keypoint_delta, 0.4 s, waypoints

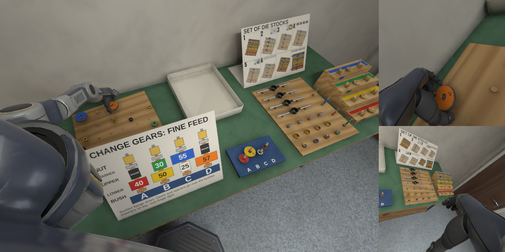R 527 288 134, 0 100 0, 40 0 92, 96, tips 15 -12 123, 21 106 124, 4 106 125, -13 107 122, -28 104 102. L -391 710 613, 0 100 0, 5 0 -100, 45, tips 15 -5 124, 15 -88 126, 6 -43 75, -10 -40 66, -22 -39 60. Base. Head 24 56. Camera 739, 0 83 56, 100 0 0

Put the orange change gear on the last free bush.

R500500500 L500500499499500509501500491t500493501i500504500m500500500r500500500l500501499 B500500500
